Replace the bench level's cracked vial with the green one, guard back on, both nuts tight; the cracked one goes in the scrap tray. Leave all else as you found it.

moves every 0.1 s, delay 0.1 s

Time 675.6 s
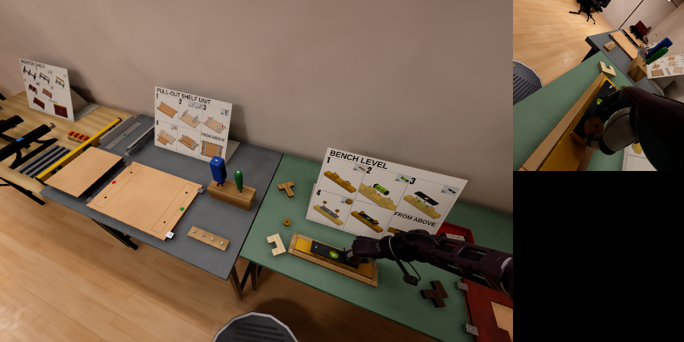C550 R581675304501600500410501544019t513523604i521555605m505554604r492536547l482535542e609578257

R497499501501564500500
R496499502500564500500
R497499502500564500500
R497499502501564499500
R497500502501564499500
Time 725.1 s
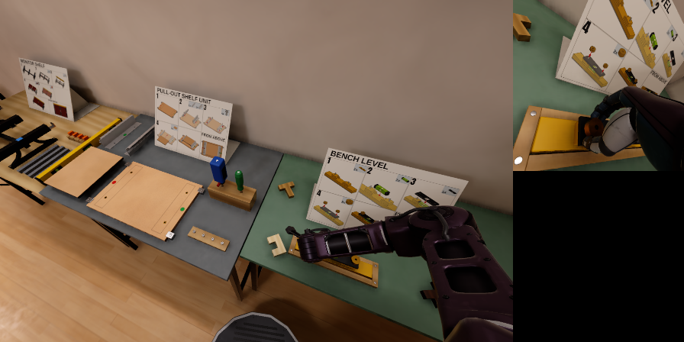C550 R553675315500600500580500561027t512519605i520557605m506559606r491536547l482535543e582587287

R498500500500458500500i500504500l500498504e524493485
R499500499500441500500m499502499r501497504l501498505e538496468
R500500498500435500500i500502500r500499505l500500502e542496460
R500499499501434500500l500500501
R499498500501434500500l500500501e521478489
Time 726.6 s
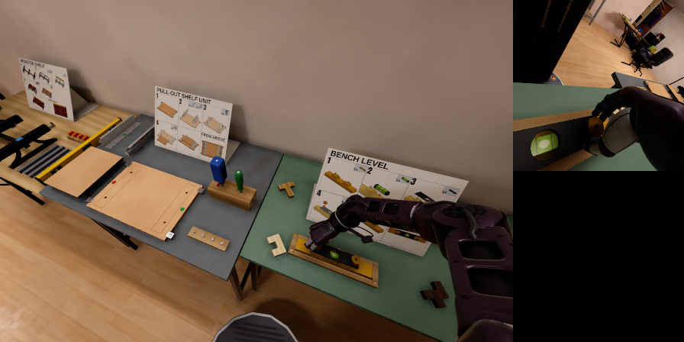C550 R553675315500600501410500456033t512517605i520562605m505562605r492533555l482532550e586582286

R498499500500435499500
R498499500500434499500
R498499500499435499500
R499499500500435499500
R499499499500435499500
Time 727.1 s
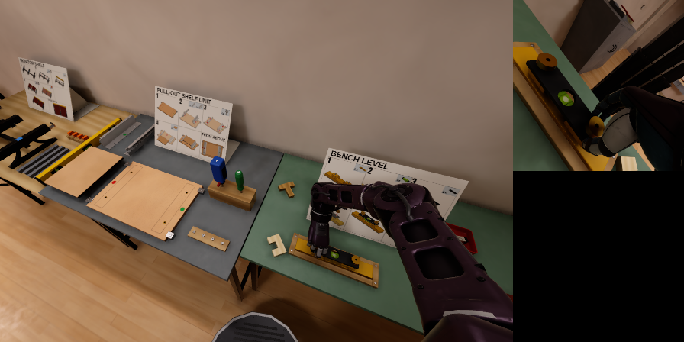C550 R553675315500600500512500401033t512517605i520562605m505562605r492533555l482532550e565583298

R499499499500434499500t500503500i500498500m500498500e488488509
R498499499500434499500t500506500i500496500m500496500e494491506
R497500500500435500500i500496500m500496500e500492503
R498499500500453500500t500506500i500496500m500496500
R498499499500477500500i500496500m500496500
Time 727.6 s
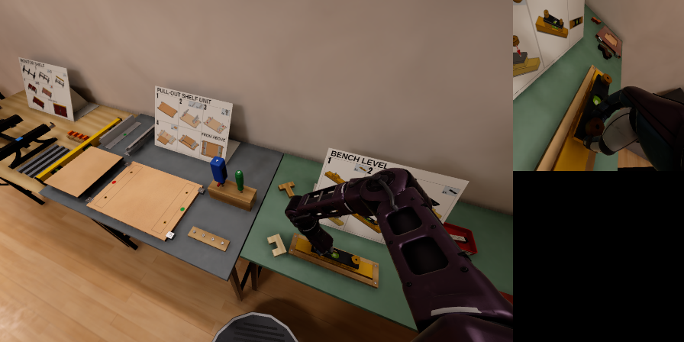C550 R553675315500600500594500467024t513521605i520558605m505559605r492533555l482532550e563578301

Rt500501499i500498500m501500500
Rt500509497i499497499m500496498r500500499
Rt501518494i499494498m500493497r500500498l501501498
R499500499500508499500t502523492i499491497m499490496r500500497
R499499499500530499500t501521493
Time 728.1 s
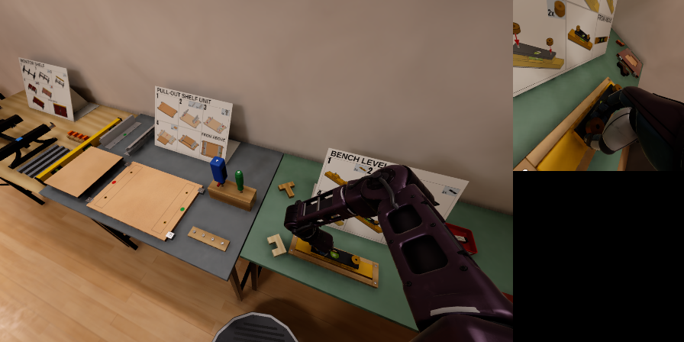C550 R553675315500600500597500476020t513524604i520556605m505557605r492533554l482533549e562578301

R500499499500552500500i499491498m499489497r500500498l500500498
R500500498500563500500m500489496r500500498l500500498
R499500498500565500500r500500498e506512493
R498499499500565500500r500500498l500500498
R498499499501565500500
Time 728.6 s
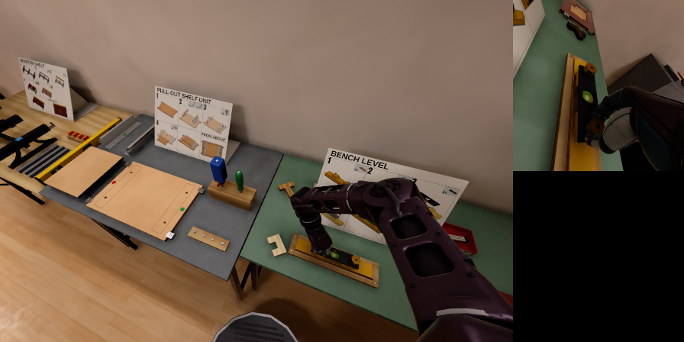C550 R553675315500600500550500413019t513524604i520555605m505557605r492533551l482533546e564583298

R498500499501565500500r500500498l500501498
R498500499501564500500
R497500499500564501500
R497500500500565501500r500501499l500501499
R498500500501564500500
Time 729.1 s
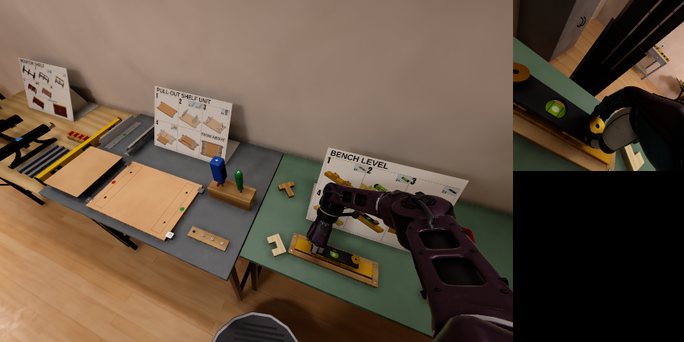C550 R553675315501600500443500418019t514524604i521555605m506557605r492533549l482534544e577586291

R497499500501564500500
R498499500501565500500
R498500501500565501500t500521492r500501499
R497500502501565501500
R496499502501565501500
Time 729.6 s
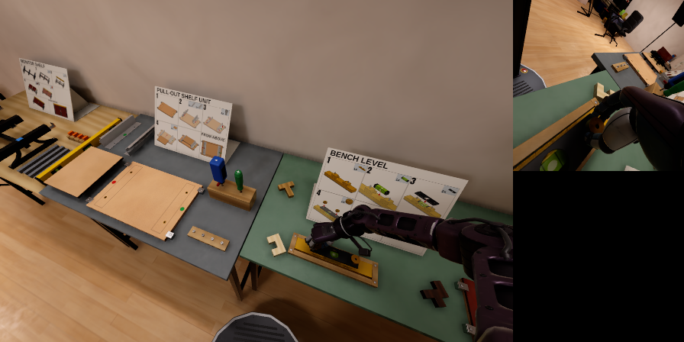C550 R553675315501600499401501515019t514524604i520555605m506556604r492534548l482535543e597582276

R497498503501565501500e498482513
R498499503501565500500i499494498m499492497r499501499e499502499
R500500502500564498500e500523485
R500500501500564498500i499496499m499494498
R500500501500565499500e485530498
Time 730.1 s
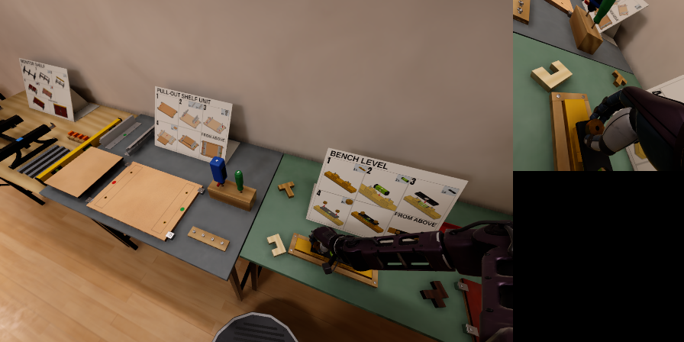C550 R552676315499600500471500596019t512522604i520553604m505555604r491536547l482535543e599580275

R500500501500561499500
R500500501500551499500i499494497m500491496e477520511
R500500501500542499500e477511516
R499500500500537500500e470491535
R500500500500528499500t506521493m499489496e472482538
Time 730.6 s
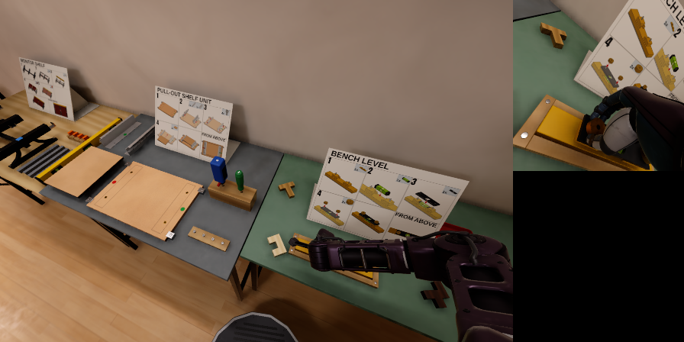C550 R553676315499600500566500575019t509524604i520554604m505558605r491536547l482535543e587590281

R501499500500515499500
Rt509521493m499487495
hold
hold
Rt507515496i498496499m500492497
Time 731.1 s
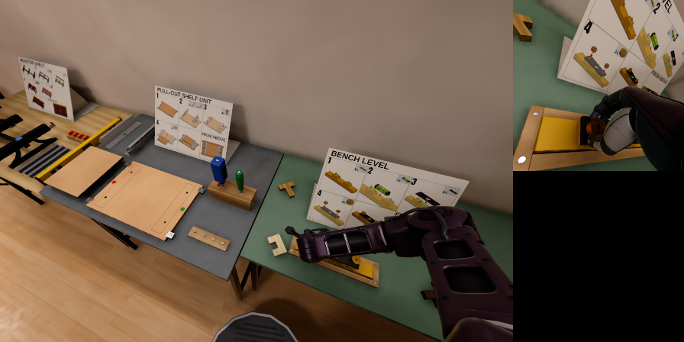C550 R553675315500600500580500561019t509524604i521554604m505557605r491536547l482535543e583587287

Rt502505499i499499500m500498500
Rt500499500i500501500m500501500
Rt500497500i500503500m500504500
Ri500503500
Rm500502500
R498498500t501492499i500507500m500504500r500499501l500500501
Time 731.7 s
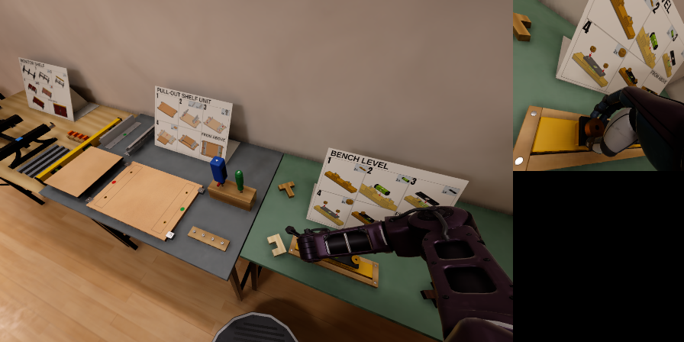C550 R553675315500600500580500560026t508520604i521557604m505561605r491536547l482535543e583587287

R499493500500499500500t502482500i500518501m500514500r501498503l500500502e500491505
R500485500500498500500t503484500m500514500r500499505l500499503e501482509
R502475500500494500500i499511500l501498505e508474508
R506467499500490500500t502496500i499504500m501504500r500500502l500499503e517470502
R514459500500488500500r500500502l500500502
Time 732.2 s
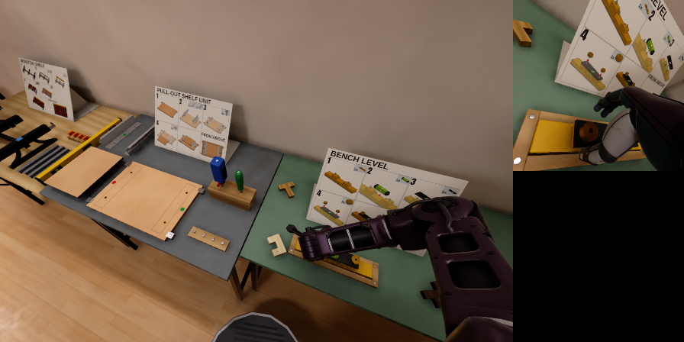C550 R554668315500600500576500565058t511504604i521574605m505575605r491534552l482533547e586578289

R522456500500488500500l500500501
R526458500500488499500r500500502
R525464500499488500500r500500502l501500501
R520472500500488500500
R514480500500489500500l500500501e522483476
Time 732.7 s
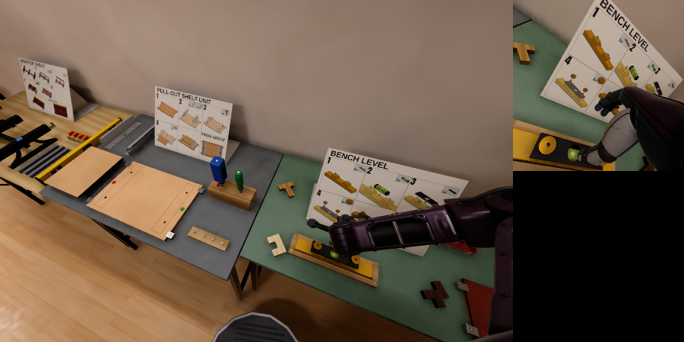C550 R565649316500600500561500579060t512503604i520575605m506575605r491534554l482533549e602561279

R507489500500493499500r500500501e513494484
hold
R499500500500499500500
hold
hold
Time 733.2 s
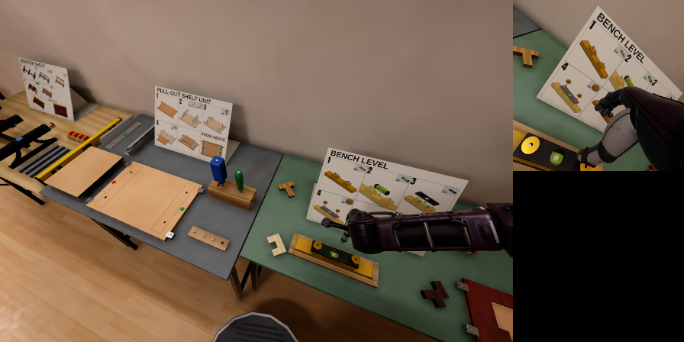C550 R568645316500600500553500585060t512503604i520575605m506575605r491534555l482533549e605559275

hold
hold
R499499500
hold
hold
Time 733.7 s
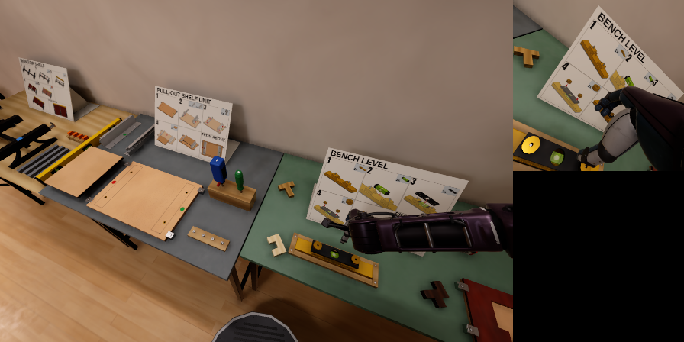C550 R568645316500600500554500584060t512503604i520575605m506575605r491534555l482533549e605559275

hold
hold
hold
hold
hold
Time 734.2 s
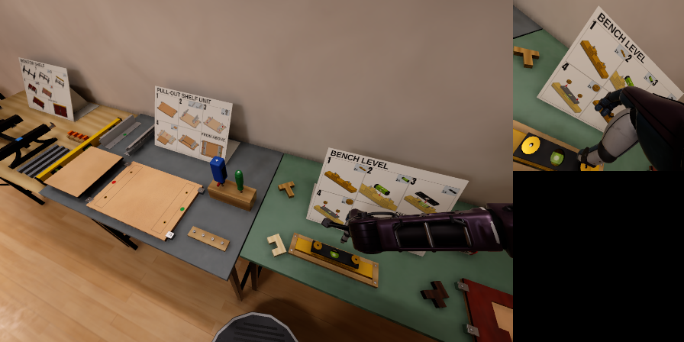C550 R568645316500600500554500584060t512503604i520575605m506575605r491534555l482533549e605559275

done
